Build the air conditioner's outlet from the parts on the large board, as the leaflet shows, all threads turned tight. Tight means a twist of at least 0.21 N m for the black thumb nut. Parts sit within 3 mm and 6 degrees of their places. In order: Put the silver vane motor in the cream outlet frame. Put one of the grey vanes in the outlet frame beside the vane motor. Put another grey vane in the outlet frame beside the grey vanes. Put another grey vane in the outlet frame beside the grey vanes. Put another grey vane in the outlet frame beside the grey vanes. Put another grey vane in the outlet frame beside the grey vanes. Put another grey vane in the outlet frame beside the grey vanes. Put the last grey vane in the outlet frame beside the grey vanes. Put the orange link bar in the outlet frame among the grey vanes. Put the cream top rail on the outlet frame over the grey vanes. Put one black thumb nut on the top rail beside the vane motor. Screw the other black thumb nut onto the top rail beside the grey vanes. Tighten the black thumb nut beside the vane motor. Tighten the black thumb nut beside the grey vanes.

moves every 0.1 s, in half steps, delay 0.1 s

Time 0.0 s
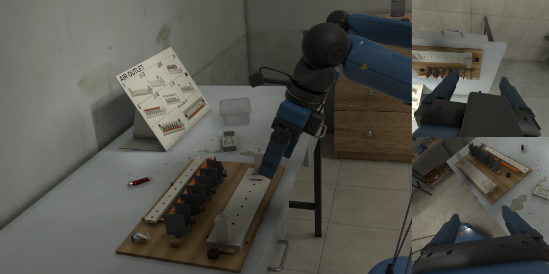C523 R564608567454571447434513574094e666575571 L522599440462592509457491410094e614573461

hold
B502501499
B506504496
B512509492
B518513488
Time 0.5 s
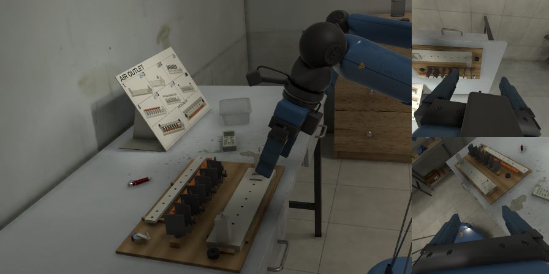C523 R564608567453571447435512575094e665575570 L520598440462592509456491410094e612573461

B523516485
B527519482
B531522479
B535524477
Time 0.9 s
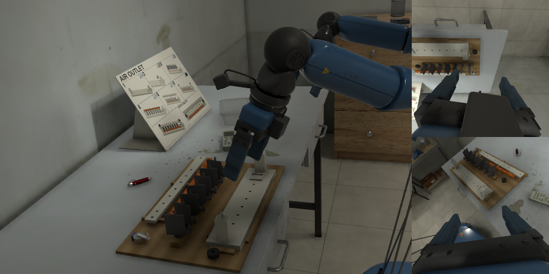C523 R554608565450571450439513578094e657575564 L504599441463592511452491413094e599573457

B537525475
B538526474
B538527474
B538527475
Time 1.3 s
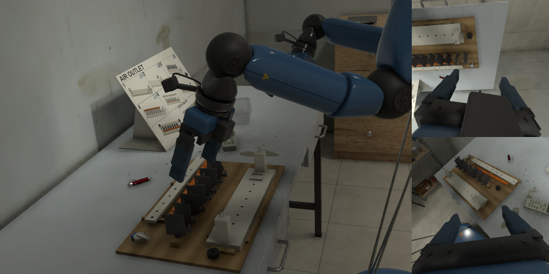C523 R540608564447571454445513583094e643575555 L480599444464592514445491417094e577573453

B537525476
B535523477
B531522479
B527519482
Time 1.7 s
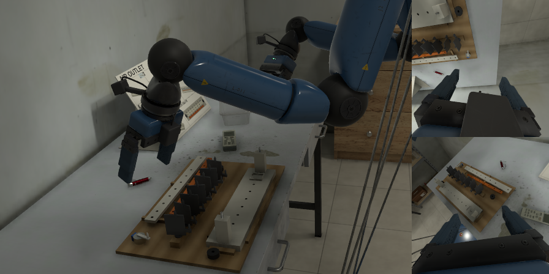C523 R526608563444571458452513587094e628575547 L457599448465592516439491421094e554573450

B523516485
B518512488
B512509491
B506504496
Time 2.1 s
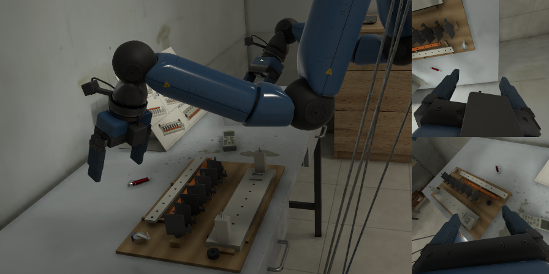C523 R518608564442571460455513588094e618575542 L445599451466592518436491424094e540573449

hold
hold
hold
hold
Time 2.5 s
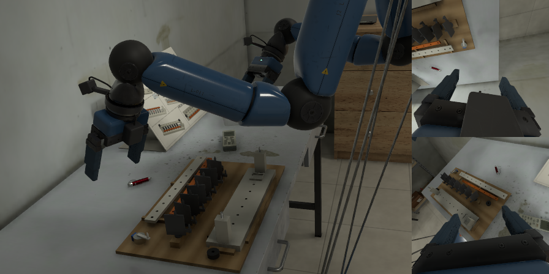C523 R517608564442571461456513589094e617575542 L444599452466592518436491424094e538573449

hold
hold
R506514517515508486500 L499504502497510503500
R518524539531516474500 L502508508491524504500
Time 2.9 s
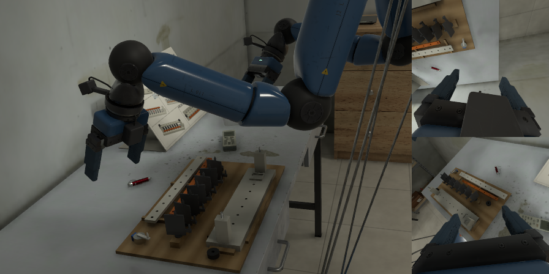C523 R517609565442573462457512589094e617575542 L443599452466592518435490425094e538573449

R524516562544526469500 L501522514483546508500
R523504577552534469500 L498536519479564514500
R517492570546532478500 L499542521475570516500
R511484551534524489500 L499542521473572517500
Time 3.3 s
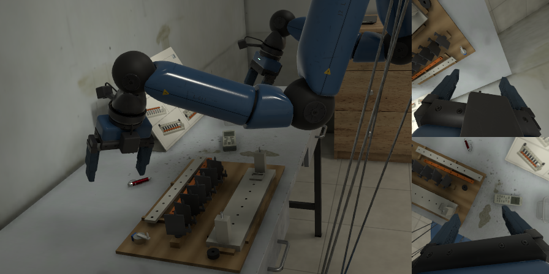C523 R522612577456589496474492596094e618575545 L443604455466592519416479451094e539574450

R505488528519512495500 L499544521473574517500
L499544521475574516460
L499542521475574516460
R502500500 L499542521473572517460
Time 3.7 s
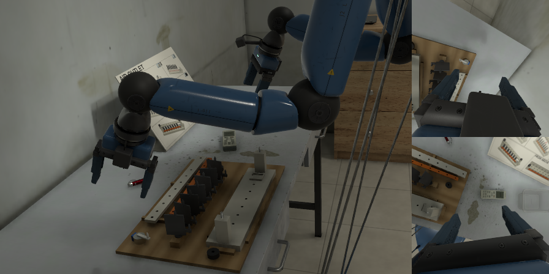C523 R523610584461591515484477596094e618575546 L443614460465591520408463509094e542575451

L499544521473572517500
L499544521473572517500
L499544521474574519465
L499544521474574519500
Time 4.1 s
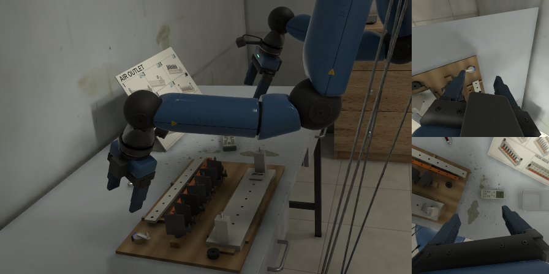C523 R523610584461591515484477596094e618575546 L442624464465591521434460563067e543575452

L499542521474572519500
L499542521474572519500
L499542521474572519500
L499542521472572519500
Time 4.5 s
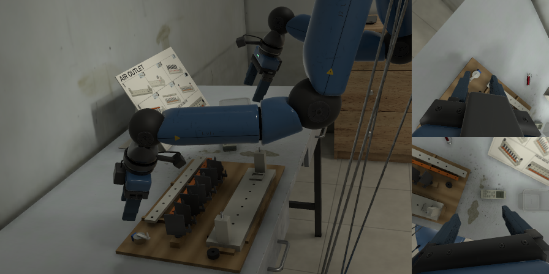C523 R523610584461591515484477596094e618575546 L442635470464590523492472596047e543575453

L499542521472572519500
L499542521474570519500
L500538516479556515500
L500530510486536512500
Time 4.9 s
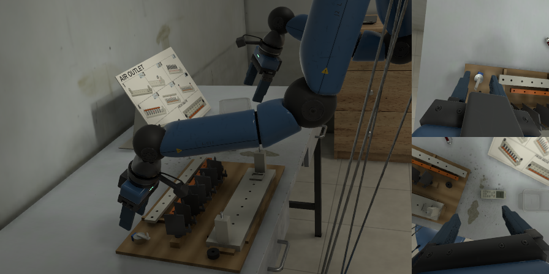C523 R523610584461591515484477596094e618575546 L442645474464590524545494589047e541574453

L499518504493518506500
hold
hold
hold
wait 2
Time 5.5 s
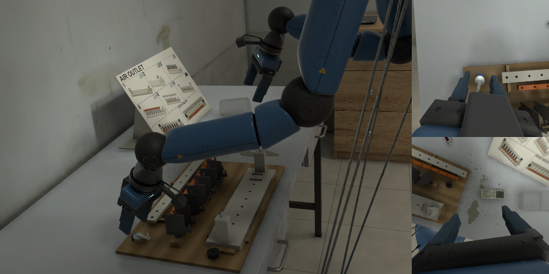C523 R523610584461591515484477596094e618575546 L442648475463590524556500583047e540574454

L502498501
R502500500
hold
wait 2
L502516500500502500500
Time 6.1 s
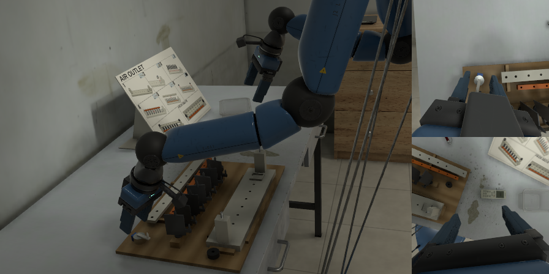C523 R523610584461591515484477596094e618575546 L442648475463590524556500583047e540574454

L504534499
L504538499
L500532500
L500520500
